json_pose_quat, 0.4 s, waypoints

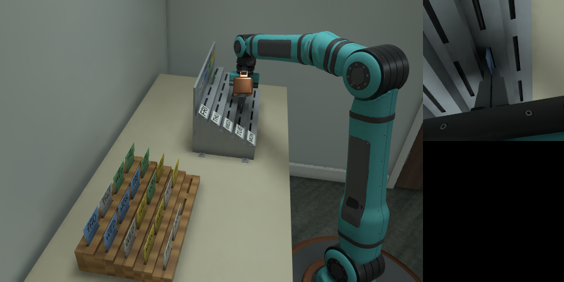R 442 -525 116, 0 13 -99, -100 6 1, 0. Base. Camera 473 739 812, 5 -82 -58, -99 -9 4
{"arm": {"position": [0.442, -0.525, 0.116], "rotation": [0.044, -0.685, 0.726, 0.047], "gripper": 0.000}, "base": [0.000, 0.000, 0.000]}

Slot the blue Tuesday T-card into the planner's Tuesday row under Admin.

{"arm": {"rotation": [0.045, -0.685, 0.726, 0.046], "gripper": 0.008}}
